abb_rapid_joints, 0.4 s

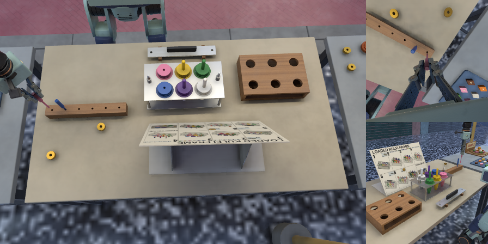R joints 33 33 3 100 -2 47 -73, 464 -259 170, 0 0 -100, 69 -72 0, 11. Torso joints 405. Base. Camera 866 207 1022, -32 2 -95, 5 100 1
MoveAbsJ [33.0,33.2,2.9,99.5,-2.1,47.4,-72.9], vmax, fine, tool0;
g_MoveTo 11.5;
Set_torso [404.7];
Set_base [0.0,0.0,0.0];

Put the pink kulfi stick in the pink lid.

MoveAbsJ [32.7,32.2,2.9,101.1,-2.1,46.9,-72.5], vmax, fine, tool0;
g_MoveTo 6.6;
Set_base [0.0,0.1,0.0];
